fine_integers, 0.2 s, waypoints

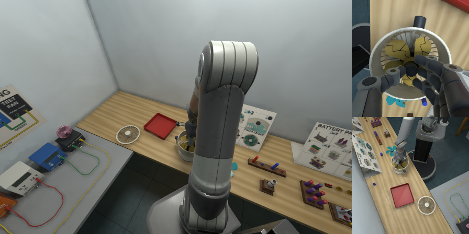R 423 -201 155, 4 -4 -100, 74 -67 5, 24, tips 0 -22 175, 30 16 176, 0 25 178, -30 16 176. Base. Head -27 46. Camera 12 121 891, 62 -31 -72, -45 -89 0
42250,-20125,15506,28271,12482,276,2427,0,-2218,17512,3034,1626,17603,0,2539,17833,-3034,1638,17586,0,0,0,-4676,8009

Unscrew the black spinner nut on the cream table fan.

42327,-20259,15482,24914,18402,495,937,0,-1458,17270,3034,1649,17588,0,1742,17561,-3034,1682,17568,14,-1,-4,-4670,8009
